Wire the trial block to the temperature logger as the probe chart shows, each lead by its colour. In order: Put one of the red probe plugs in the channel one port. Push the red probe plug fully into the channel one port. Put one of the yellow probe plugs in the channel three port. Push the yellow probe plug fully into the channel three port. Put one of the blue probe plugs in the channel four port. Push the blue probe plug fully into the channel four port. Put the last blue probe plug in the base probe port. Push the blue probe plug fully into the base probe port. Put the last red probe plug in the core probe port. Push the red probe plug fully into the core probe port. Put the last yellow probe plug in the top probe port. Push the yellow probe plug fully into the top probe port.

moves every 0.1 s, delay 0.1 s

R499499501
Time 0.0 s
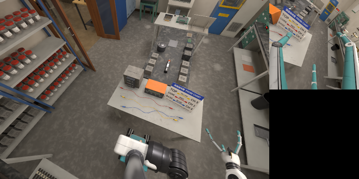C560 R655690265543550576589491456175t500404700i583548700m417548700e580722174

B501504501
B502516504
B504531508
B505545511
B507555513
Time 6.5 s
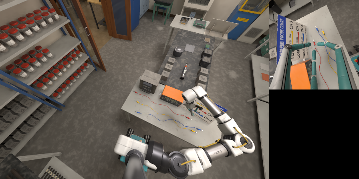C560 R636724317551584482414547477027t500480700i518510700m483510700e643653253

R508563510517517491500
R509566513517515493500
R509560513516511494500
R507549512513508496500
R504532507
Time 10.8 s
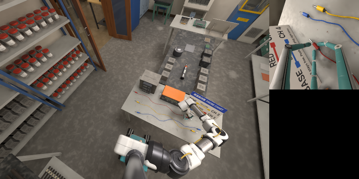C560 R657788321553582479424557529027t500480700i518510700m483510700e635679263

hold
hold
Ri500503500m500503500
hold
Ri499504501m500504501
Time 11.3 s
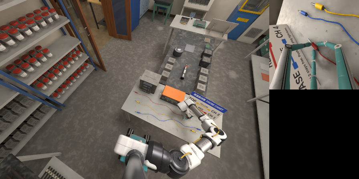C560 R658791321554582479424557529026t500480700i518507699m483508699e635680264

Ri499505501
Rm500505501
Ri490497501m510497501
Ri484494496m516494496
Ri487495496m513495496
Ri492501497m508501497
Ri492502498m508503498
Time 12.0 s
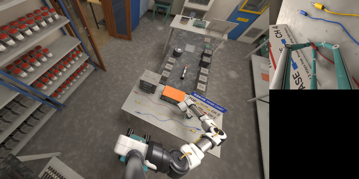C560 R658791320554582479424557529017t500480700i512504698m488504698e635680264

Rt500499500i492502498m508503498
Rt500500499
hold
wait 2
R495493501
R490486503500498500500
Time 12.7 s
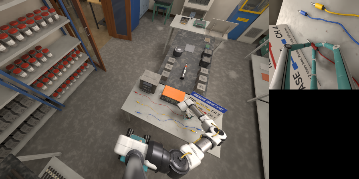C560 R657791320554582479424557529017t500480699i512505699m488505698e635680264

R478478507500492500500
R466473511500486499500
R455473514500480499500e503487502
R450476516500477499500
R449481516499475500500
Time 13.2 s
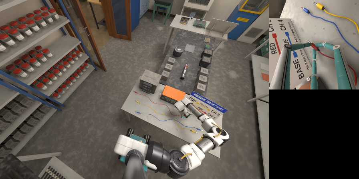C560 R647783325556582488420558518018t500480699i512506699m489508699e635677263

R450485516499474500500
R451488515499474500500
R453490515500474500500
R454492515500474500500
R456494515500474500500e498497507
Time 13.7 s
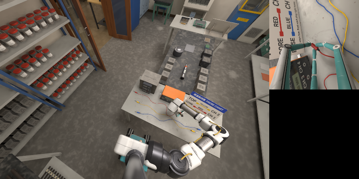C560 R629778332557582507419558489018t500480699i512506699m489508699e635675266

R456495515500474500500e498496508
R457495516500473500500e498495508
R457496516500473500500
R458497517500473500500
R457498518500474500500
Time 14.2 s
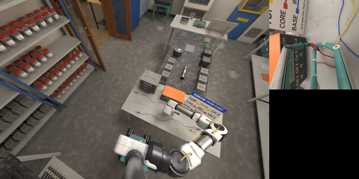C560 R610777341550582529430558458018t500480699i512506699m489508699e634674270

R456499519500474500500
R456500522501474500500e494498513
R455501524501473501500
R454502528500473501500
R455504532500474500500
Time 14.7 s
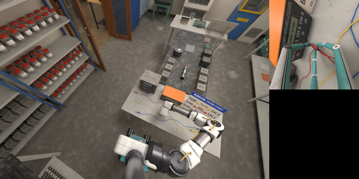C560 R595777350538582543446558439019t500480699i512506699m489508699e632674275

R462506534500479500500
R470507533501484500500e487501520
R482505524e491500514
Re495500507
R495500505500498500500
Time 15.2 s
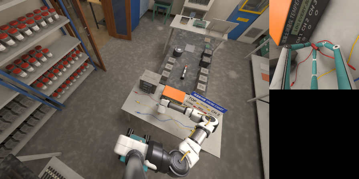C560 R582780362527582551462558428019t500480699i512506699m489508699e627674283

R498499501
hold
hold
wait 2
R503498504498500501500
R506497508497500502500
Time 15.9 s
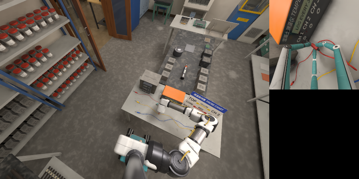C560 R581780363526582551463558427019t500480699i512506699m489508699e626674284

R507496511497501502500
R506497511
R505497510
R504498510499500500500
R504499510
